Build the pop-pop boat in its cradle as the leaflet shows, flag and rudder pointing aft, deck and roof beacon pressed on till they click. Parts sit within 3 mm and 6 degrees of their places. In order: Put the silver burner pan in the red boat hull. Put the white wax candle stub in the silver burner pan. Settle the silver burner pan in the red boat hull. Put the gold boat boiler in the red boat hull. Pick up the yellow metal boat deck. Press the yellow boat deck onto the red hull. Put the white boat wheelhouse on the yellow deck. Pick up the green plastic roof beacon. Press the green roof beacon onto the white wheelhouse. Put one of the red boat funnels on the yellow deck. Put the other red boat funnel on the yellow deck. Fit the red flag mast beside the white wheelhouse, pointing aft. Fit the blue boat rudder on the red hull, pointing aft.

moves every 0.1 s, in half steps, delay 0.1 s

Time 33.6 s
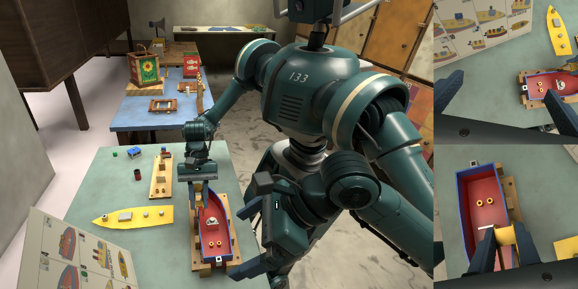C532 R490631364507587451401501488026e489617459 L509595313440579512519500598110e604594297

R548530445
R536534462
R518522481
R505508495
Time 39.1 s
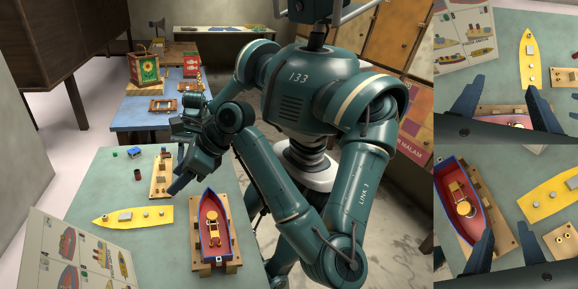C532 R476618396490583446402501520033e490615486 L473595353441580504506500600056e547595306

R449460588498518500500e509470572 L411524558500494500500
R449458588496520501500 L410530555502494500500
R451458588496520501500 L411538550502494500500
R451460588497518503500 L413546548500494500500
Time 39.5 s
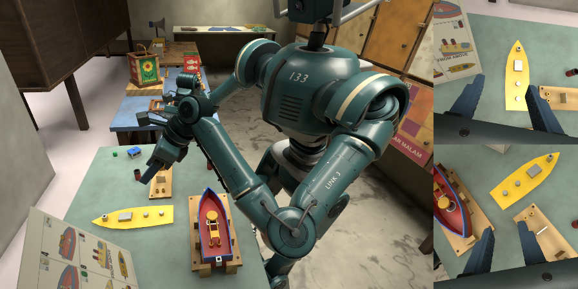C532 R465608416482582445406501533033e493609503 L453600366441581500501500600056e531593319

R449460588497518503500e524472556 L417558541500492500500
R451460586497518503500e525480543 L424570535502492500500e470494546
R457464576497516503500e521482534 L435584528502494500500e479488534
R465472560498512500500e516486523 L447594519502494501500e484494528
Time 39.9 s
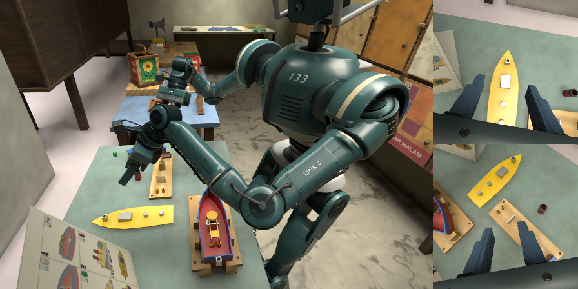C532 R454599435472580446411500546033e498603516 L435612376442582497495501600056e522592332

R480484536500508500500 L462604511502492500500e492504527
L474608504502492500500e496512526
L485598499502494500500e501516520
L494582499502496500500e499510515
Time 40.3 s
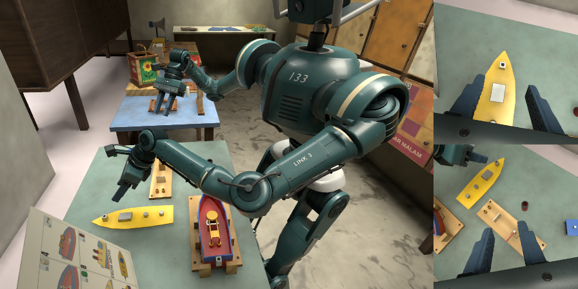C532 R450595444469579447414500551033e500601519 L426633379443582493489501599056e518591339

R500500500 L500550498e499502504
hold
hold
hold
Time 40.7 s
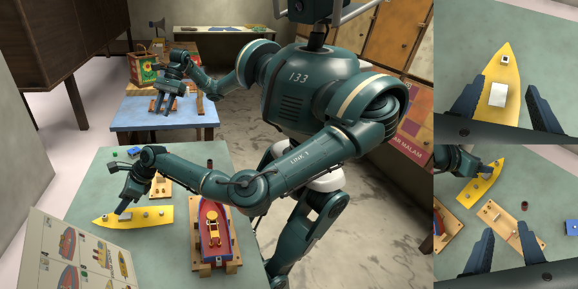C532 R450595444469579447414500551033e500601519 L425644379443582493488500599056e518592341

L505524497502498500494
L509544496
L509546496
L506536499
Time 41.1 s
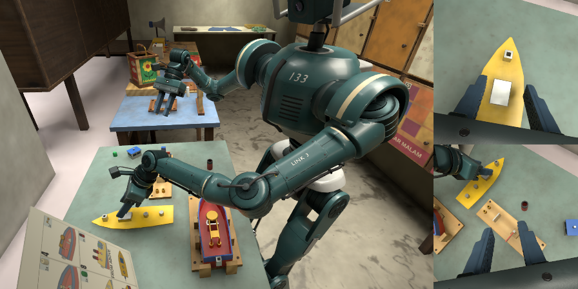C532 R450595444469579447414500551033e500601519 L426649379443582493487499599050e519594341

L502530500
L500524500e498500507
L500514500e492492502
L500506500e494492499
